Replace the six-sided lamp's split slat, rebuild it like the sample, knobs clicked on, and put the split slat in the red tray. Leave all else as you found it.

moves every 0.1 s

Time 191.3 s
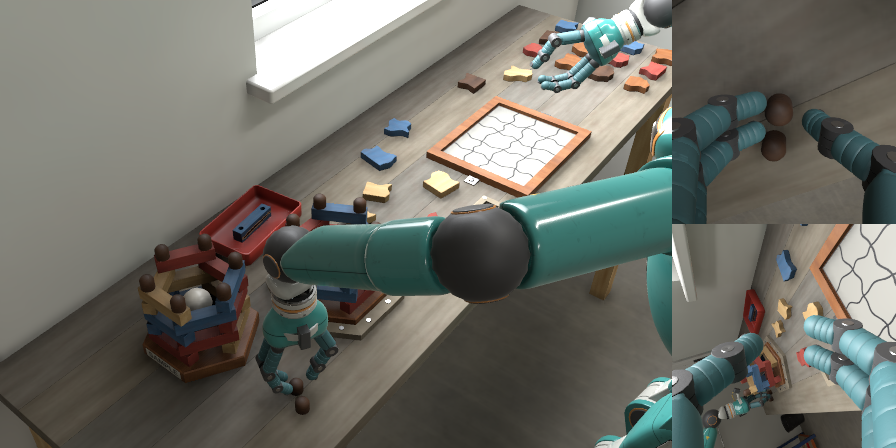C540 R594679575414550491550586505028t500477646i512522647m488522647e711615585 L486723431500600500593500538024t500521646i512480647m488479647e534624388

L500513500t500496500i500504500m500504500
L500505500t500496500i500505500m500505500
Lt500497501m500504501
Lt500498500m500502500
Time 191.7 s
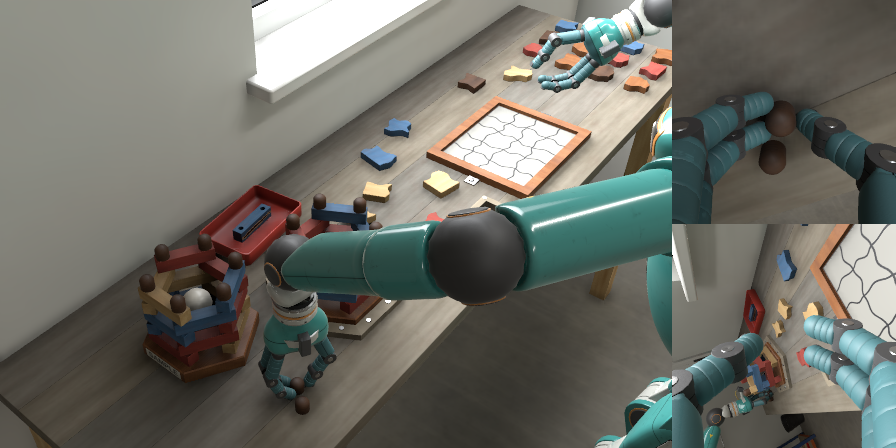C540 R594679575414550491550586505028t500477646i512522647m488522647e711615585 L486725431500600500593500538015t500516646i512485647m488484647e533626389

Lt500486494i500511496m500511496
Lt500476487i500519491m500519491
L500497500t500476487i500519491m500519491
L500484500t500479490i500518493m500517493
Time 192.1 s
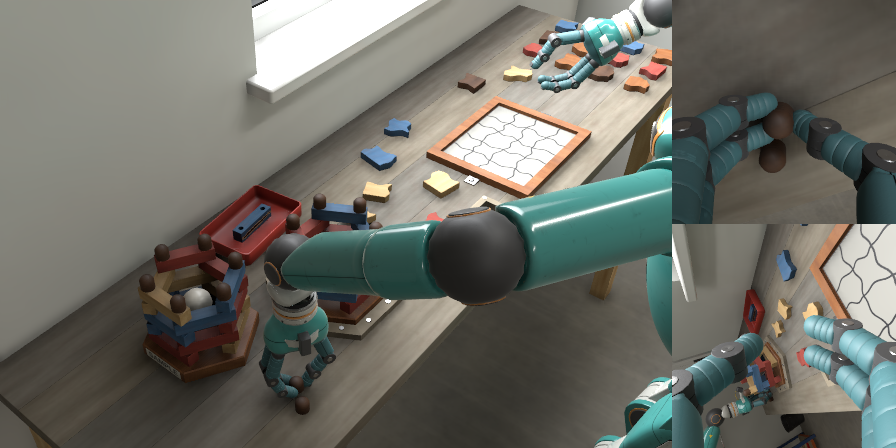C540 R594679575414550491550586505028t500477646i512522647m488522647e711615585 L486724431500600500593500538008t500512643i512487646m488487646e533625389

L500469502t500480491i500517493
L501458511t500480490i500518492
L502453522t500481490i500517492
L503454533t500483491i500516493m500516493
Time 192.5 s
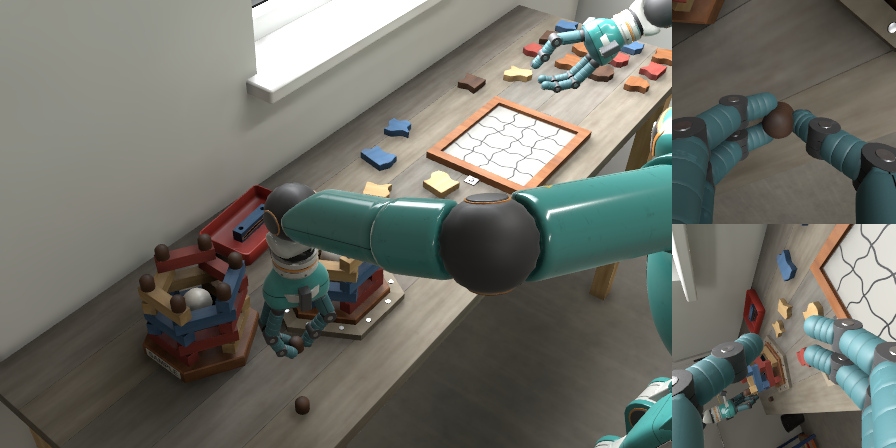C540 R594679575414550491550586505028t500477646i512522647m488522647e711615585 L486705437500600500593500538008t500512644i512487646m488487646e535619387

L504458542t500484493i500515494m500515494
L505463548t500485493i500514494m500514494
L505467549e490495528
L504473548t500486493m500513495e490496531
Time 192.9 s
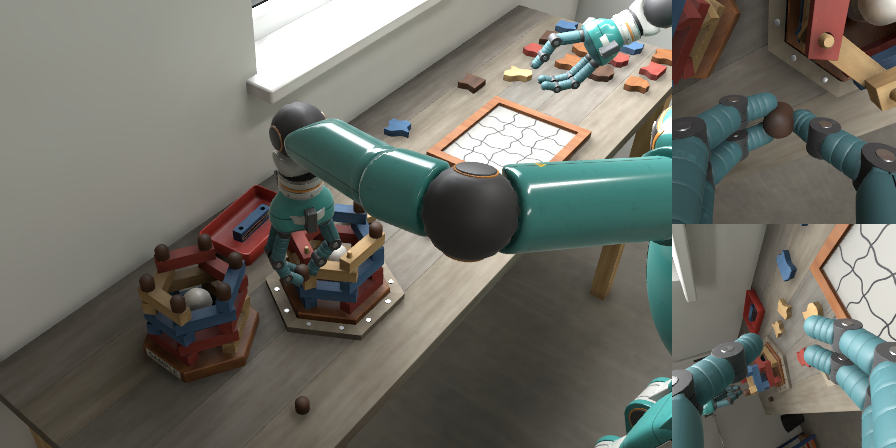C540 R594679575414550491550586505028t500477646i512522647m488522647e711615585 L488689457500600500593500537009t500512644i512487646m488487646e532617396

L504479544t500486494i500513495e491498531
L503494531m500512495
L501503517501499500500
L501506506t500486494i500512495
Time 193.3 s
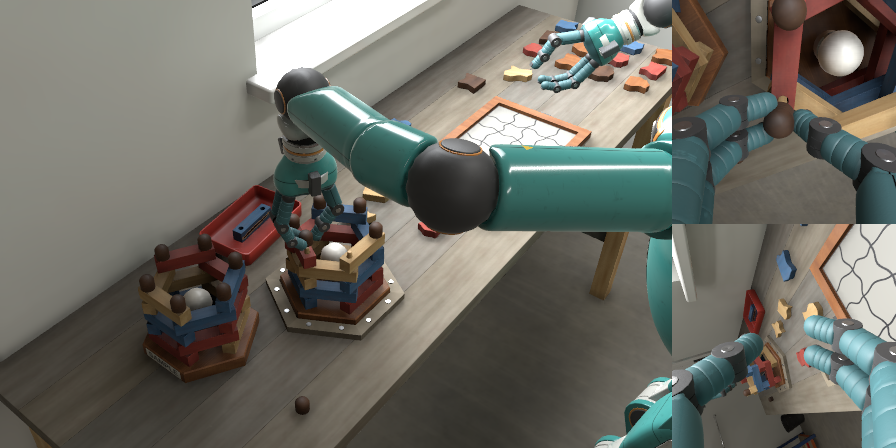C540 R594679575414550491550586505028t500477646i512522647m488522647e711615585 L489687469500600500592500538009t500513644i512487646m488487646e529617406

Lt500487494m500511496
hold
hold
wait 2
L499500499t500488495
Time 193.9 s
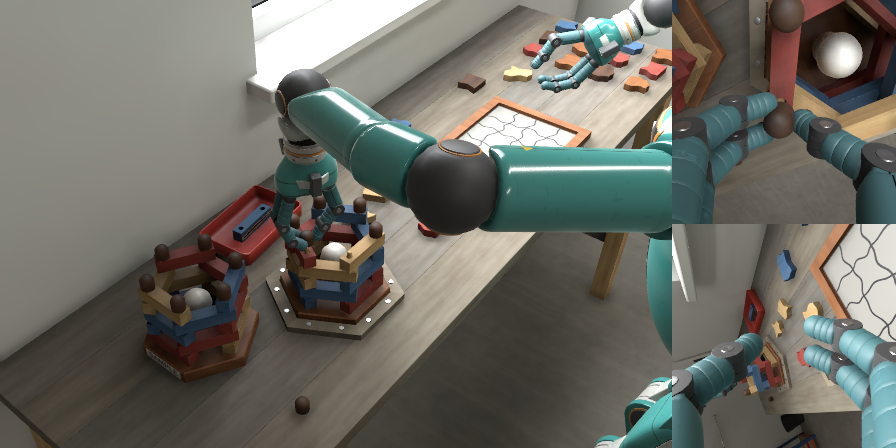C540 R594679575414550491550586505028t500477646i512522647m488522647e711615585 L489687469500600500592500538009t500513644i512487646m488486646e529618406

hold
L500500499
hold
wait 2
L500502500i500511496m500510496
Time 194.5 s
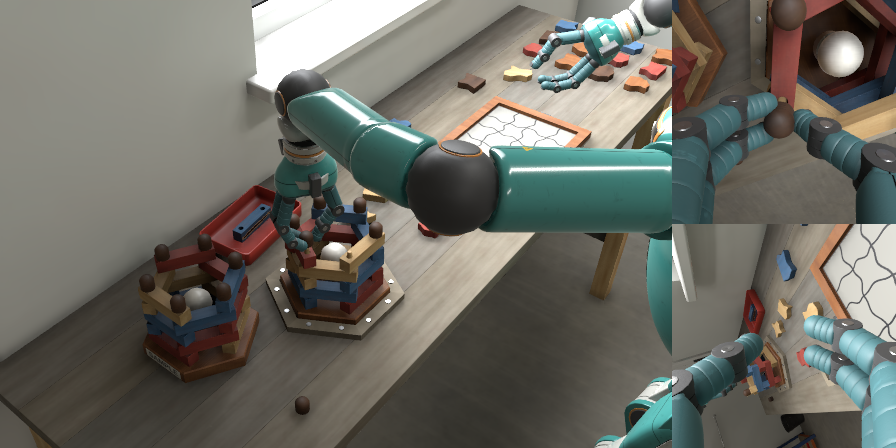C540 R594679575414550491550586505028t500477646i512522647m488522647e711615585 L489687469500600500592500538009t500513644i512487646m488487646e529618406

L500504500
L500505501
L500505501
L500505500
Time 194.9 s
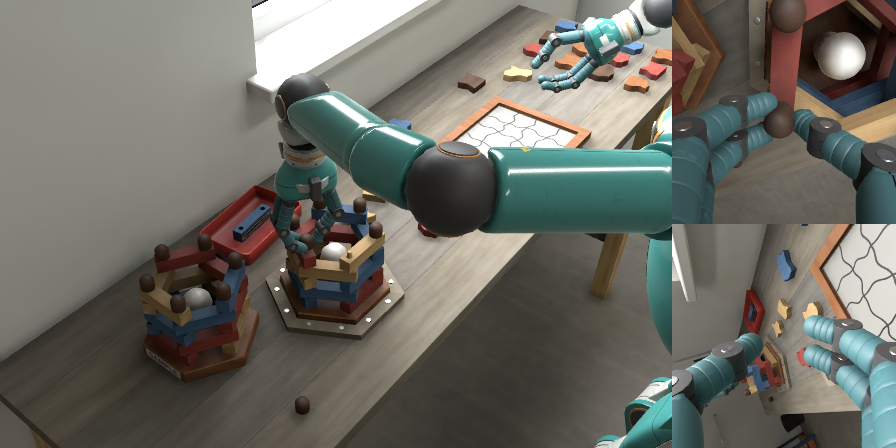C540 R594679575414550491550586505028t500477646i512522647m488522647e711615585 L489689469500600500592500538009t500513644i512487646m488486646e528618406

L500505500
L500505500
L500505500
L500504500
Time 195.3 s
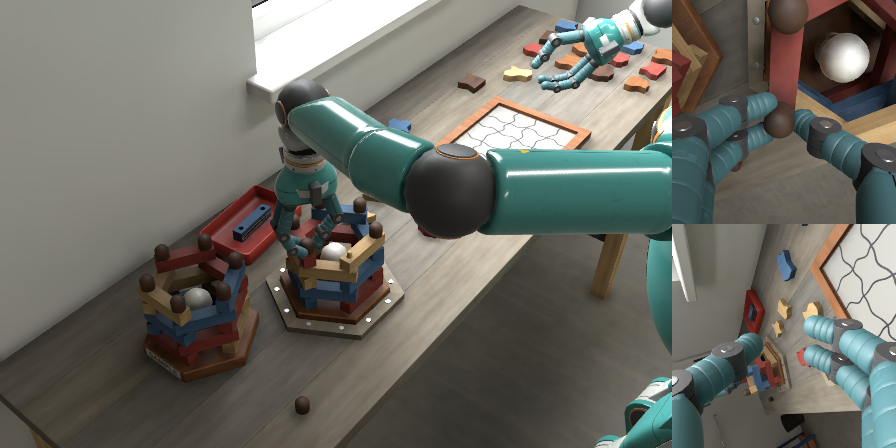C540 R594679575414550491550586505028t500477646i512522647m488522647e711615585 L489691469500600500592500538009t500513644i512487646m488487646e528619406

hold
hold
Lt500492497i500507497m500507498
Lt500498499i500502499m500502499
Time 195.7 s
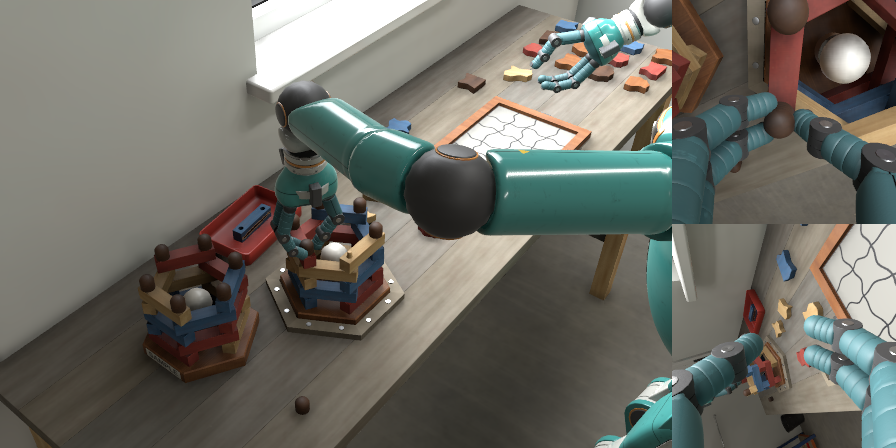C540 R594679575414550491550586505028t500477646i512522647m488522647e711615585 L489692469500600500592500538010t500513645i512487646m488486646e528619406

Lt500501500i500499500m500499500
Lt500502500i500498500m500498500
Lt500503500i500497500m500497500
Lt500504500i500495500m500495500
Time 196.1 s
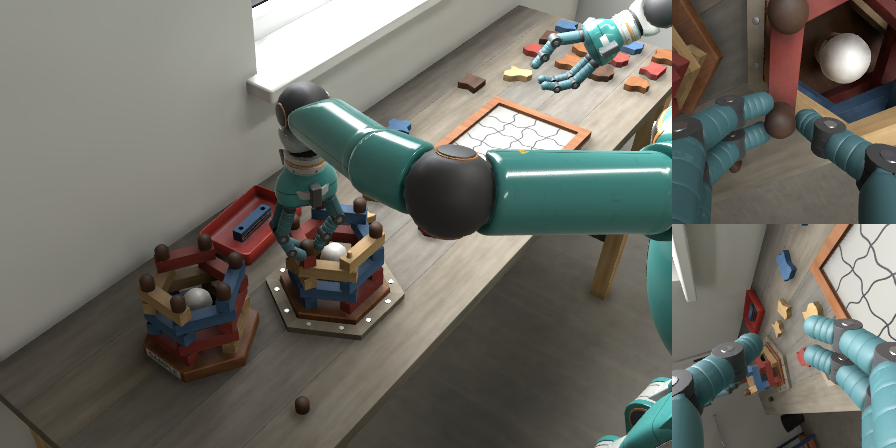C540 R594679575414550491550586505028t500477646i512522647m488522647e711615585 L489692469500600500592500538016t500517645i512484646m488484646e528619406

Lt500506500i500493500m500494500
Li500495500m500496500
hold
hold
L500499500
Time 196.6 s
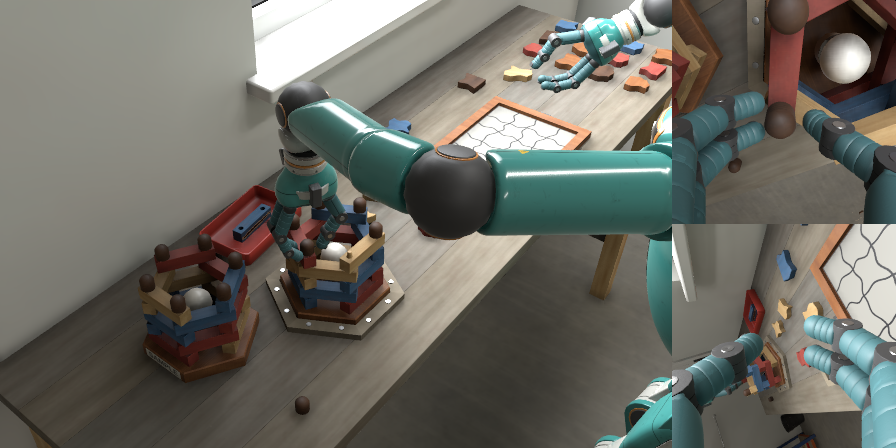C540 R594679575414550491550586505028t500477646i512522647m488522647e711615585 L489692469500600500592500538026t500522645i512479646m488479646e528619406

L500493500
L501487500t500496500i500504500m500504500
L501488500
L500491500t500496501
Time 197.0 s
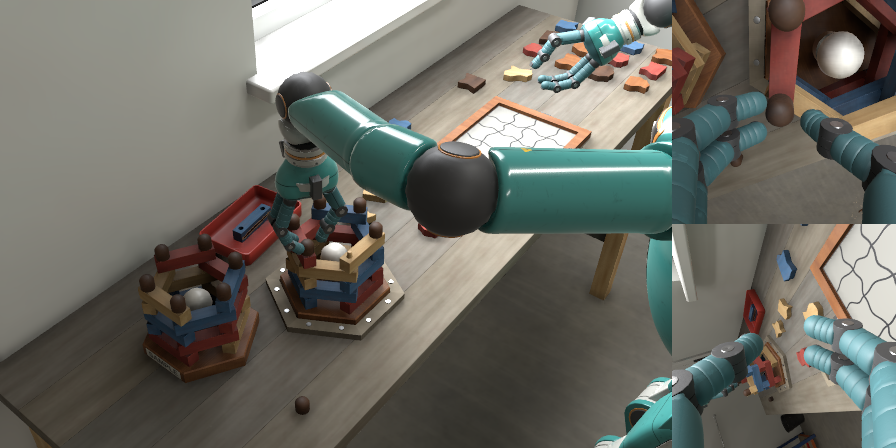C540 R594679575414550491550586505028t500477646i512522647m488522647e711615585 L489688469500600500592500538021t500519645i512481646m488481646e529618406

Lt500497499i500502499m500502499
Lt500486494i500511496m500511496
Lt500495498i500503499m500503499
Lt500489496i500508498m500508498
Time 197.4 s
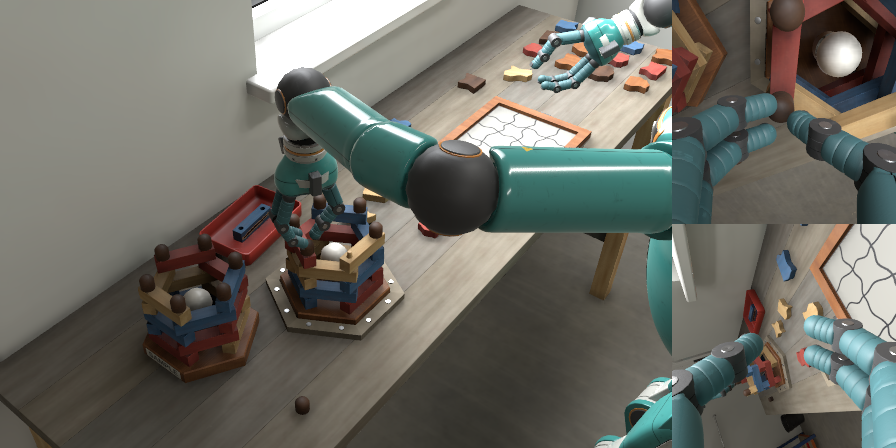C540 R594679575414550491550586505028t500477646i512522647m488522647e711615585 L489687469500600500592500538004t500510642i512488644m488488644e529618406

Lt500503504i500499503m500499503
Lm500500503
Lt500500501i500501500m500501500
Lt500483491i500514494m500514494
